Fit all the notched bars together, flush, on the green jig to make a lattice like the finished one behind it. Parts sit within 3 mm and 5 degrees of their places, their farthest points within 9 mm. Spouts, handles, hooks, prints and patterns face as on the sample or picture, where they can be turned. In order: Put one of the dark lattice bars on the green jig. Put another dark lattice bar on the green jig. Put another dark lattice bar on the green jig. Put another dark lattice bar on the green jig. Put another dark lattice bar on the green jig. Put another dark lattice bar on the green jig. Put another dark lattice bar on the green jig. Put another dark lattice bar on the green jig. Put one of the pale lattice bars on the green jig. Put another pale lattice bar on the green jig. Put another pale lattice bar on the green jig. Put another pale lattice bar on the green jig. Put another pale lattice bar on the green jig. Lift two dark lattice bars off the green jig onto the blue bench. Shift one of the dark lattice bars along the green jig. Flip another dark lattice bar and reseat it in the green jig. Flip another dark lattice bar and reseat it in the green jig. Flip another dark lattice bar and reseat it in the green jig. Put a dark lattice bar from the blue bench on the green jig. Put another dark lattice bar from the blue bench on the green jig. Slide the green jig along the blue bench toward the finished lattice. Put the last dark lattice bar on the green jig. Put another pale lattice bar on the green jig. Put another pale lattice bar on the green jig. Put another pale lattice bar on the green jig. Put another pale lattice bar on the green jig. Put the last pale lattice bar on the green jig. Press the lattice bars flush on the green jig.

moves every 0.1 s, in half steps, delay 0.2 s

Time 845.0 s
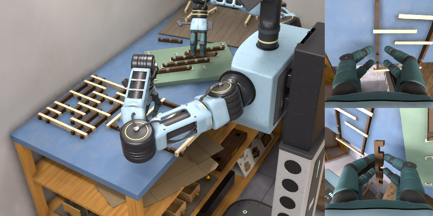C537 R519738649490587451519550585014t519487630i519516631m481517631r481487630e597713683 L471748568497599511557493582023t519519631i519481631m481481631r481519631e471707486

R432502399456530517500 L582420579538502467500
R438502408458530518500 L591434587540502467500
R445502415458530521500 L597452590542502465500
R454502428463530521500 L591472584542502465500e492516523
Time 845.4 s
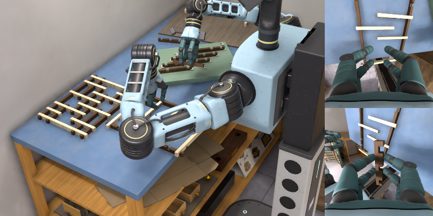C537 R508738632476573436527569568014t519487630i519516631m481517631r481487630e593719682 L480737576510596526555473579023t519519631i519480631m481481631r481519631e470706489

R462502440465526521500 L584486577540502464500e496524514
R473502454473522516500 L571494564538502467500
R480502468480516513500 L556498553534502469500
R490502479487510509500 L542500539527502477500
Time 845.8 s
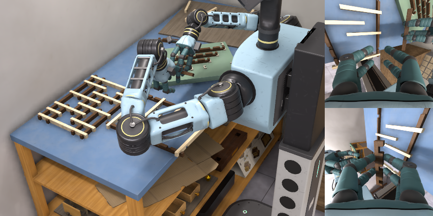C537 R499738620460555427528583548014t519487630i519516631m481517631r481487630e593725680 L494731590527585545548448570023t519519631i519480631m481481631r481519631e468708494

R493500488494506506500 L529502526520500484500
hold
R499500497499502502500 L508500505
hold
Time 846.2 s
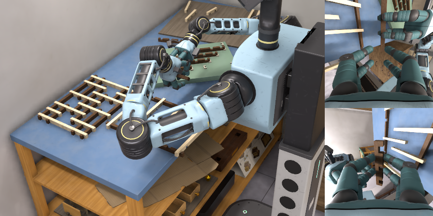C537 R496738616452546426526589538014t519487630i519516631m481517631r481487630e594728679 L502730598538573557541431560023t519519631i519480631m481481631r481519631e468712495

Rt500509496i500479490m500479491
hold
hold
L507510507
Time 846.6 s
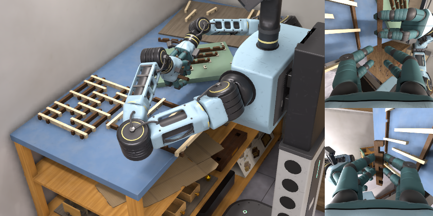C537 R496738615451545426526589537014t519487630i519516631m481517631r481487630e594729679 L503730599539571559539429559023t519519631i519480631m481481631r481519631e468713494

L514520516
L520530525
L522534528
L520530525
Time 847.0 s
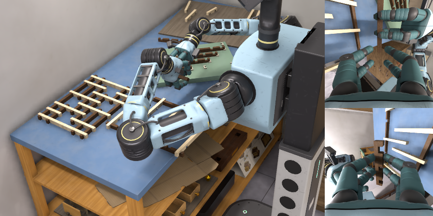C537 R496738615451545426526589537014t519486630i519516631m481516631r481487630e594729679 L503731600539571559539429559023t519519631i519480631m481481631r481519631e468713495

L516524520
L510514511
L507508504
hold
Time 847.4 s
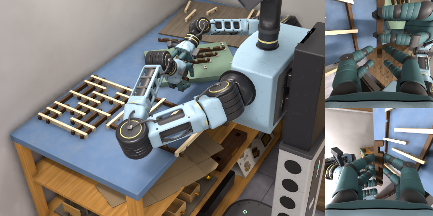C537 R496738616451545426526589537014t519486630i519516631m481516631r481487630e594729679 L506736604539571559539429559023t519519631i519480631m481481631r481519631e467716500

Lt500495500i500505500m500505500r500495500
hold
Lt500495500i500505500
Lt500495500i500505500m500505500r500495500
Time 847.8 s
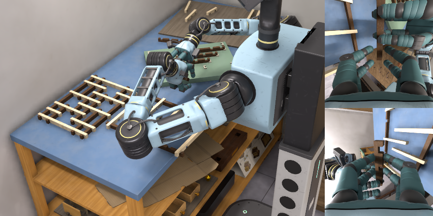C537 R496738616451545426526589537014t519486630i519516631m481516631r481487630e594729679 L507737605539571559539429559022t519519631i519481631m481481631r481519631e467717500

Lt500495500i500505500m500505500r500495500
Lt500499500i500505500
Lt500501500i500502500m500505500r500495500
Li500500499m500505500r500495500
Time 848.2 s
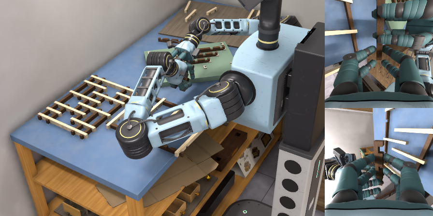C537 R496738616451545426526589537014t519486630i519516631m481516631r481487630e594729679 L507737605539571559539429559010t519513631i519487631m481487631r481513631e467717500

Lm500505500
Lm500505500r500495500
Lt500496498i500506498m500504498r500496498
Lt500491496i500513495m500510494r500489494
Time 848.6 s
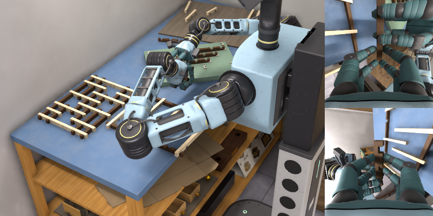C537 R496738616451545426526589537014t519486630i519516631m481516631r481487630e594729679 L507737605539571559539429559011t519514632i519487631m481492631r481508631e467717500

Lt500487494i500520491m500517490r500483490
Lt500487494
Rt500507498i500484493m500484493r500512495 Lt500488495
Rt500502499i500494498m500495498r500504498
Rt500499500i500501500m500501500r500499500
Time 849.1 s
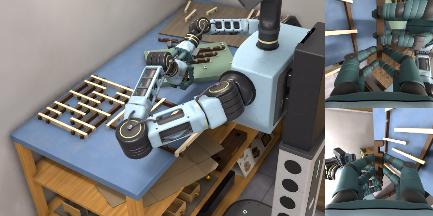C537 R496738616451545426526589537014t519486630i519516631m481516631r481486630e594729679 L507737605539571559539429559006t519512630i519490630m481494630r481505630e467717500

Rt500497500i500503500m500503500r500497500
Rt500495500i500505500m500505500r500496500
Rt500492500i500507500m500507500r500491500
Ri500505500m500505500r500493500
Rt500496501
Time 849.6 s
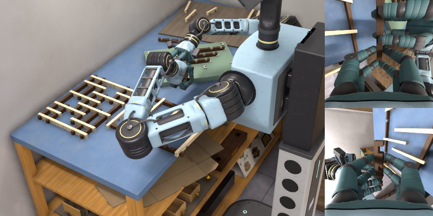C537 R496738616451545426526589537020t519483630i519519631m481519631r481483631e594729679 L507737605539571559539429559006t519512630i519490630m481494630r481505630e467717500

L501500498501500498500
R503498499498500503500 L501500498506500494500
R503500499494500506500 L501500498513500491500
R503502499486500510500 L499502497524500485500
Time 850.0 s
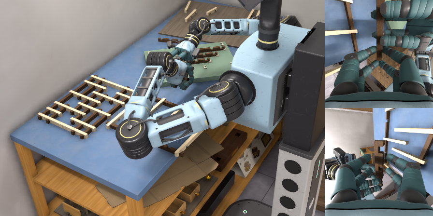C537 R496738616451545426526589537032t519476631i519524631m481524631r481476631e594729679 L507737605539571559539429559006t519512630i519490630m481494630r481505630e467717500

R503502499480500513500e521518492 L500504496532500480500
R503502502476500515500 L499506494538500474500
R503504502475502517500 L499506494542500472500
R503506502475502517500 L499506494544500471500
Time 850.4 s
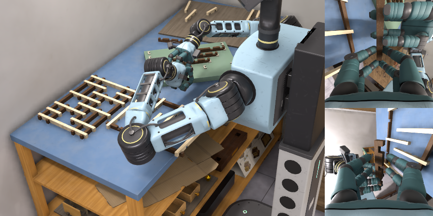C537 R496738616449539423522592532032t519476631i519524631m481524631r481476631e596730678 L507738605544562565534421551006t519512630i519490630m481494630r481505630e470719495

R504506500475502517500 L499506497544498471500
R506504499475500517500 L499506497544498471500
R506504499475500517500 L498508499542498472500
R507504497475500517500 L498508499541498474500
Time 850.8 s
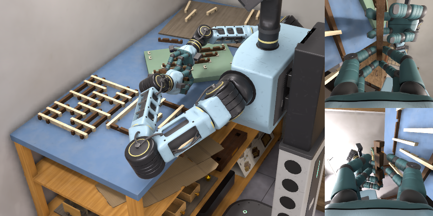C537 R496738616446524419514597519032t519476631i519524631m481524631r481476631e600735675 L507738604552538576521408532006t519512630i519490630m481494630r481505630e475724486

R507506497478500517500 L498506499538500474500
R507504497481500514500 L499506497532498480500
R506502499486502510500 L501504498524498485500
L503502499515500491500
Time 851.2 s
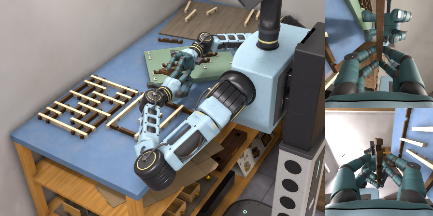C537 R497739615445508417505600506032t519476631i519524631m481524631r481476631e603741671 L507739604556513582507401511006t519512630i519490630m481494630r481505630e482732483

L503500499508500495500
R501500498
Rt500505500i500495500m500495500r500504500
hold
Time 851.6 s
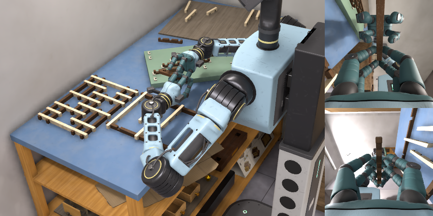C537 R497739615444500417500600500032t519476631i519524631m481524631r481476631e604744669 L507739604556500583500400500006t519512630i519490630m481494630r481505630e486738483

Rt500505500m500495500
Rt500505500i500495500m500495500r500504500 Lt500489496i500519491
Rt500505500i500495500m500495500r500504500
Rt500505500i500495500m500495500
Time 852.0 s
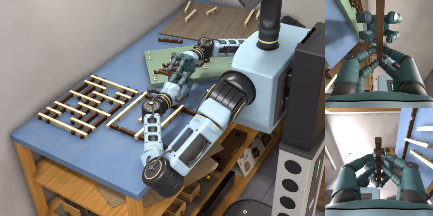C537 R497739615444500417500600500023t519481631i519520631m481520631r481479631e604745669 L507739604556500583500400500006t519512630i519490630m481494630r481505630e486738483

Rt500505500i500495500m500495500r500504501
Rt500505500i500495500m500495500r500504501
Rt500505500i500495500m500495500r500504500
Rt500501500i500499500m500495500r500505500
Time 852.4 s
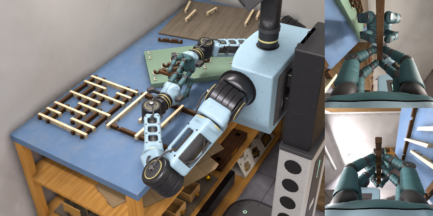C537 R497739615444500417500600500012t519487631i519515631m481515631r481483631e604745669 L507739604556500583500400500006t519513630i519490630m481494630r481505630e486738483

Ri500500499m500500499r500506500
Rt500500499i500500499m500500499r500503500
Rt500508497i500491497m500491497r500507497
Rt500512495i500483493m500483493r500513493
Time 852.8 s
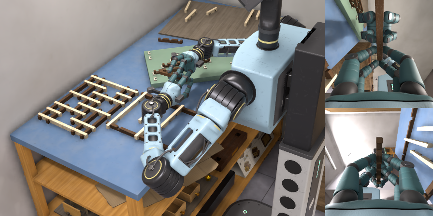C537 R497739615444500417500600500010t519488632i519514632m481512632r481487632e604745669 L507739604556500583500400500006t519513631i519490630m481494630r481505630e486738483

Rt500515493i500478490m500478489r500518490 Lt500491497i500514493m500512494r500488494
Rt500514494m500479490r500518491 Lt500497499i500505498m500504498r500496498
Lt500501500i500499500m500499500r500501500
Lt500503500i500497500m500497500r500503500
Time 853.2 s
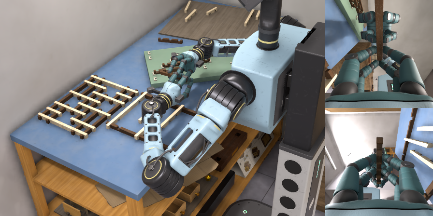C537 R497739615444500417500600500006t519490631i519512631m481511631r481488631e604745669 L507739604556500583500400500006t519513631i519490630m481494630r481505630e486738483

Lt500505500i500495500m500495500r500505500
Lt500508500i500492500m500489500r500511500
Lt500505500
Lt500501500m500492501r500509501
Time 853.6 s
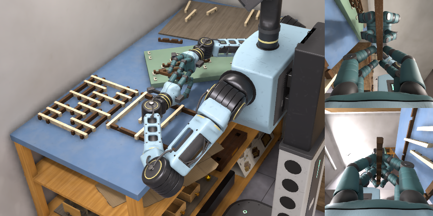C537 R497739615444500417500600500006t519490631i519512631m481511631r481489631e604745669 L507739604556500583500400500014t519517631i519486631m481490630r481509630e486738483

L499500497t500499500
L494500487
L484500473
L469498449m500499500
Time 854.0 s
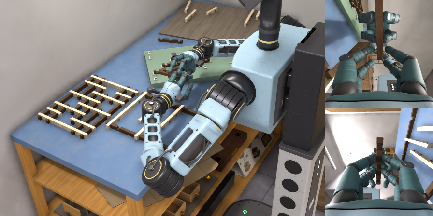C537 R497739615444500417500600500006t519490631i519512631m481511631r481489631e604745669 L507739604556500583500400500023t519520631i519480631m481482631r481519631e486738483

L458498433
L465498444
L479498465
hold
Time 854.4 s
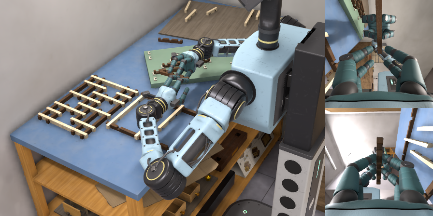C537 R497739615444500417500600500006t519490631i519512631m481511631r481489631e604745669 L502739597555500583500400500023t519520631i519480631m481481631r481519631e487735477

hold
L501500498
hold
Lm500499500r500501500
R505498503503498499500 L499498497498500503500
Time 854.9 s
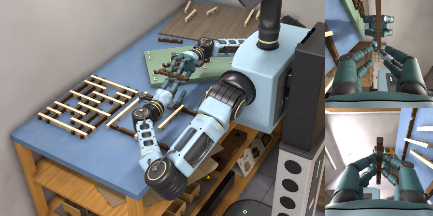C537 R497739615444500417500600500006t519490631i519512631m481511631r481489631e604745669 L500739594556500583500400500023t519520631i519480631m481481631r481519631e488732474

R507498507508494495500 L496498495491500506500
R514498516515490491500 L494498491481498514500
R520496525523486486500 L490498486474498519500
R529496540531482482500 L486496481467498526500
R536494551537480479500 L479494477463498528500
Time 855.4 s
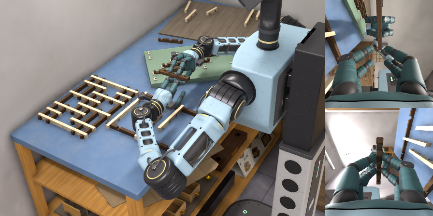C537 R498739616446504416502600503006t519490631i519512631m481511631r481489631e604743670 L499739593555504583502400504023t519520631i519480631m481480631r481520631e487730474

R544494564540478478500 L472494473460498529500
R551494573543476478500 L468494468460498529500
R556496579543476480500 L463496462459498531500
R558494580545476481500 L458496459459498531500
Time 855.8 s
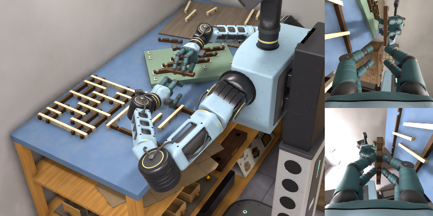C537 R503739623456524414511597522006t519490631i519512631m481511631r481489631e603734676 L496739590553527581516404522023t519520631i519480631m481480631r481520631e484719471

R560496581547476482500 L453496455459498531500
R560494581546476484500 L451494454459498531500
R559496583547476485500 L451496454459498531500
R560496581546476487500 L454496454459498531500
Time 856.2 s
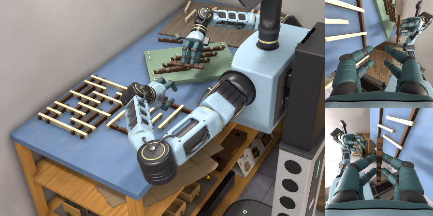C537 R512739636470548418517588545006t519490631i519512631m481511631r481489631e604726680 L490739584545552572531415542023t519520631i519480631m481480631r481520631e484712470

R560496581548476488500 L457496456459498531500
R560496581548474488500 L459496460459498531500
R560496581549474491500 L463496465459498531500
R560498581549474494500 L468498468459498531500
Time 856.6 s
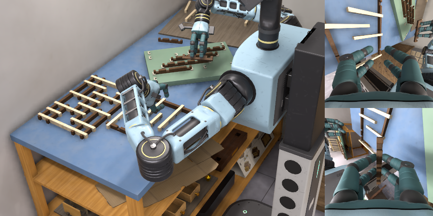C537 R521739649484569429515572567006t519490631i519512631m481511631r481489631e604720682 L482739577534573559543432560023t519520631i519480631m481480631r481520631e482710471

R561506579549476494500 L472506473459498531500
R560516577550476496500 L476514475459498531500
R556530572550476496500 L480528480459500531500
R552546567549476498500t500512495i500480491r500519491 L483540482459500531500
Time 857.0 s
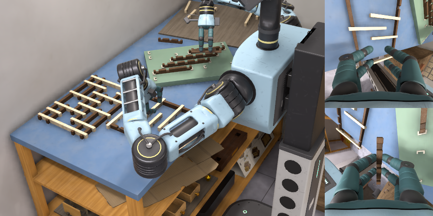C537 R530739662495585448508552585006t519490631i519512631m481511631r481489631e606715683 L476739571520589542551454573023t519520631i519480631m481480631r481520631e478712476

R545564555549476501500 L488544485463500528500
R541578548548476502500 L492542490468500524500
R535582539546478503500 L495534492475500520500
R528580530538480503500 L497524493482500513500
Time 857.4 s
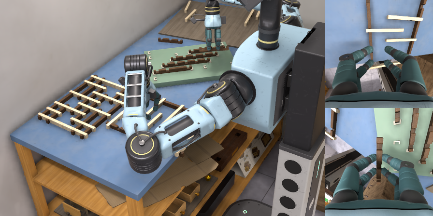C537 R539745673501596472498528596006t519490631i519512631m481511631r481489631e612712682 L472744568505598521556479580023t519520631i519480631m481480631r481520631e474715484

R521572523531484503500 L499514494490500508500
R515562514522488502500 L499506497
R509546508515492502500
R505532503
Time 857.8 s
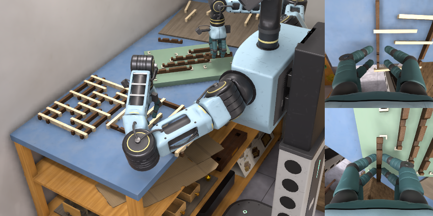C537 R543758680501600493486507599006t519490631i519512631m481511631r481489631e619711680 L471749567497599510557493582023t519520631i519480631m481480631r481520631e472717488

R503520499
hold
hold
hold
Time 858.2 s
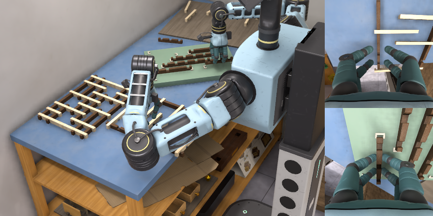C537 R544765681501600500483500599006t519490631i519512631m481511631r481489631e620711680 L471749567496599510557494582023t519520631i519480631m481480631r481520631e472717488

hold
R500502500501500503500
R500506500
R500510500500500504500
R500512500
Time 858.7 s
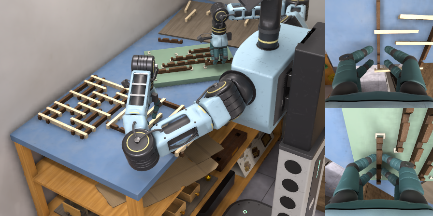C537 R544766681500600500483500599006t519490631i519512631m481511631r481489631e621711680 L471749567496599510557494582023t519520631i519480631m481480631r481520631e472717488

R501514498
R501512498
R501510498
R501506498t500509496i500485493m500485493r500514493
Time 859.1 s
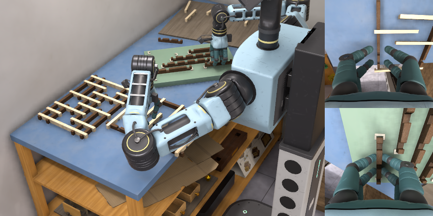C537 R544768681499600500483500599006t519490631i519512631m481511631r481489631e621711680 L471749567496599510557494582023t519520631i519480631m481480631r481520631e472717488

R501504498t500503499i500495498m500495498r500505498
Rt500499500i500501500m500501500r500499500
Rt500497500i500503500m500503500r500497500
Rt500495500i500505500m500505500r500495500
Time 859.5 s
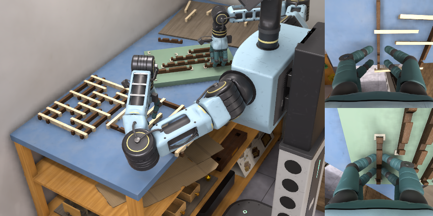C537 R544769681498600500483500599008t519489631i519513631m481512631r481488631e621711680 L471749567496599510557494582023t519520631i519480631m481480631r481520631e472717488

Rt500493500i500506500m500506500r500494500
Rt500495500i500504500r500496500
Ri500501500m500502500r500498500
hold
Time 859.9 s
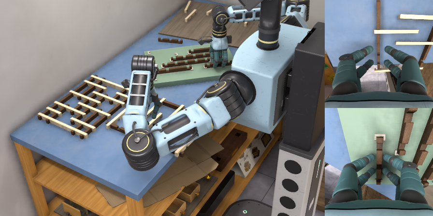C537 R544769681498600500483500599019t519483631i519518631m481517631r481483631e621711680 L471749567496599510557494582023t519520631i519480631m481480631r481520631e472717488

hold
R501488498
R501478498
R501466498
R502464501500502500500
R507470514501508498500
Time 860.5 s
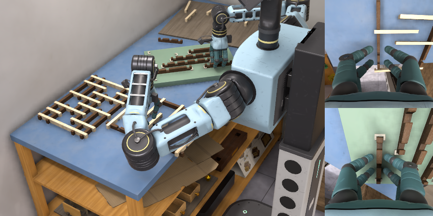C537 R544768681498600500483500599020t519482631i519518631m481518631r481482631e621711680 L471749567496599510557494582023t519520631i519480631m481480631r481520631e472717488

R513482532501516498500
R523490560501528498500
R533496585500536500500
R543498611500544500500
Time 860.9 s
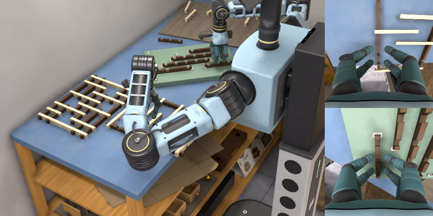C537 R545763683499600500486500599020t519482631i519518631m481518631r481482631e622710680 L471749567496599510557494582023t519520631i519480631m481480631r481520631e472717488

R551498625500548500500
R554498634501550498500
R555498637501550498500
R555500640501550498500
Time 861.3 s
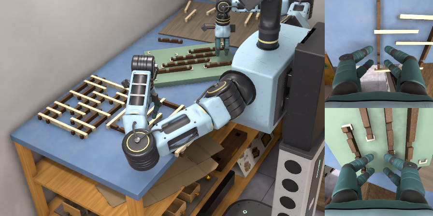C537 R550763698499600499507501600020t519482631i519518631m481518631r481482631e625707679 L471749567496599510557494582023t519520631i519480631m481480631r481520631e472717488

R556500638503550499500
R555500640503550499500
R555498637503550499500
R551498628501550498500
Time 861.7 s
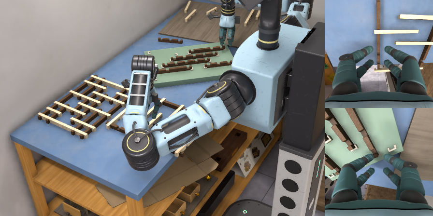C537 R559763720499600499534501594020t519482631i519518631m481518631r481482631e623708679 L471749567496599510557494582023t519520631i519480631m481480631r481520631e472717488

R546498617502550497500 L501500498
R539500599502546497500
R530500579504540498500
R522500555504530498500
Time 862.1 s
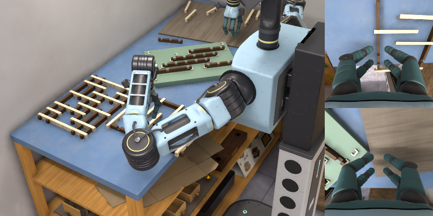C537 R567763741499600499558502582020t519482631i519518631m481518631r481482631e615712681 L471749567496599510557494582023t519520631i519480631m481480631r481520631e472717488

R515498536504520498500
R510498518
R505498508
hold
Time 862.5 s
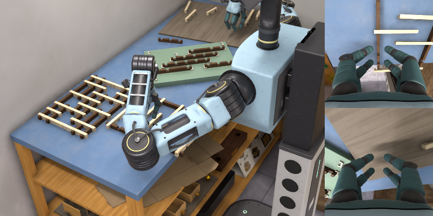C537 R571763752500600499572501569020t519482631i519518631m481518631r481482631e605712683 L471749567496599510557494582023t519520631i519480631m481480631r481520631e472717488

hold
R501498498500500500500
hold
hold
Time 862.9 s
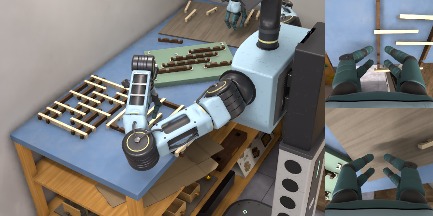C537 R571763753500600500573500568020t519482631i519518631m481518631r481482631e603712683 L471749567496599510557494582023t519520631i519480631m481480631r481520631e472717488

hold
B500500501
B499497508
B497491521
B495484536
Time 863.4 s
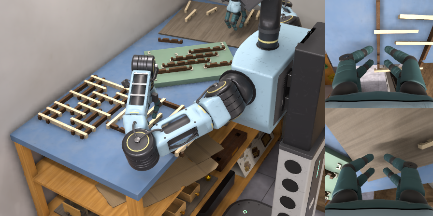C537 R571763753500600500573500568020t519482631i519518631m481518631r481482631e603712683 L471749567496599510557494582023t519520631i519480631m481480631r481520631e472717488

B494477550
B492472561
B491469570
B491467575
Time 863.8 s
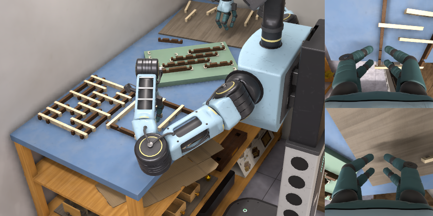C537 R558763755500600500567500574020t519482631i519518631m481518631r481482631e596712689 L475749560495599509549494587023t519520631i519480631m481480631r481520631e483717482

B492466577
B492467574
B492469569
B493473560
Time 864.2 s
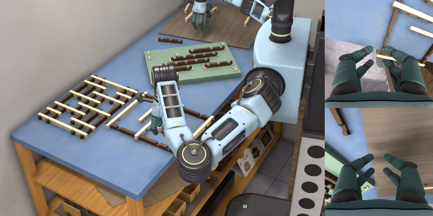C537 R527763756500600500550500587020t519482631i519518631m481518631r481482631e578712699 L487749548493599508530494595023t519520631i519480631m481480631r481520631e511717473

B494478550
B495485536
B497491521
hold
